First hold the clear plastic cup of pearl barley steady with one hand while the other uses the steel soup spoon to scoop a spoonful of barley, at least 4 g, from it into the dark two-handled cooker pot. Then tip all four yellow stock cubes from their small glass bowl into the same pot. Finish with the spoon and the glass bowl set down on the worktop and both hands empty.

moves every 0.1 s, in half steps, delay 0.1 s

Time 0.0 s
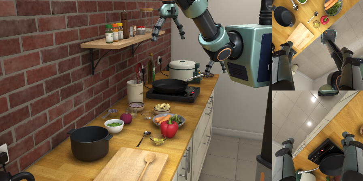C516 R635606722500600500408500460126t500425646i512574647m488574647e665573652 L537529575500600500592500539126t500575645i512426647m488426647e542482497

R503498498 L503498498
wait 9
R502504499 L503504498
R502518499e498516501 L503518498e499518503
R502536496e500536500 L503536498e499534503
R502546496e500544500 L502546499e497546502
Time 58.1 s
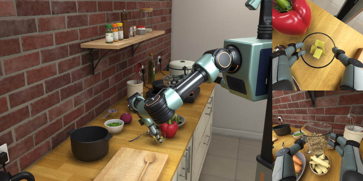C516 R551615696401514492492500600057t500462646i512537647m488535647e653602634 L525659589548587508517500401077t500550645i512454645m488458644e522592510

L471434496498496497500
L440444492494492494500
L413452488494488494500
L402458483496488493500
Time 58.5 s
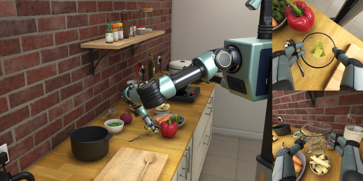C516 R552615696401514492492500600057t500462646i512537647m488535647e653602634 L516646588549587508521497402077t500550645i512454645m488458644e514577510

L401462477496486493500
L402462472497484495500
L405460465496484498500
L406458460497484499500
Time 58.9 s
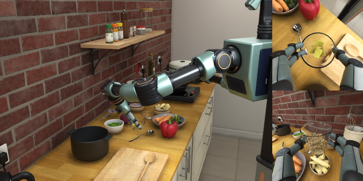C516 R551615697401514492492500600057t500462646i512537647m488535647e653602634 L494639583552585511531493405077t500550645i512454645m488458644e512574514

L409460457497482499500
L410462452500482500500
L412466443501480502500
L417470437501478504500
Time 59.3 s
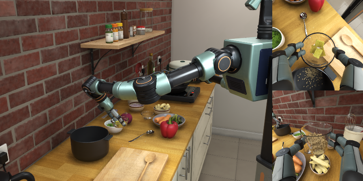C516 R551615697401514492492500600057t500462646i512537647m488535647e653602634 L474631574551584518543493410077t500550645i512454645m488458644e510574518

L425480427500476507500
L432490423502476511500
L444500427503478512500
L460506440502482511500
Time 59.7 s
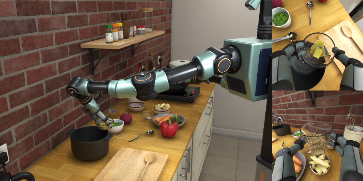C516 R551615697401514492492500600057t500462646i512537647m488535647e653602634 L457628560543586528558497419077t500550645i512454645m488458644e509570520

L481504464500490507500
L497500488
hold
hold
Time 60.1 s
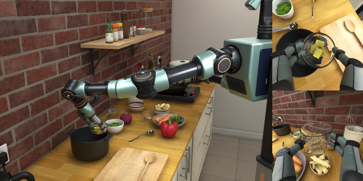C516 R551615696401514492492500600057t500462646i512537647m488535647e653602634 L453629553538587531563500423077t500550645i512454645m488458644e508569519

hold
hold
L511496498
hold
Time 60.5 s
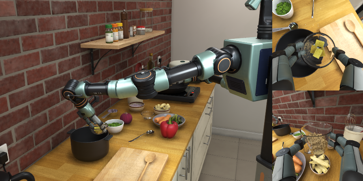C516 R551615697401514492492500600057t500462646i512537647m488535647e653602634 L453629554538587531563500423077t500550645i512454645m488458644e508569519

hold
hold
L492494503492500513500
L477492506481500525500
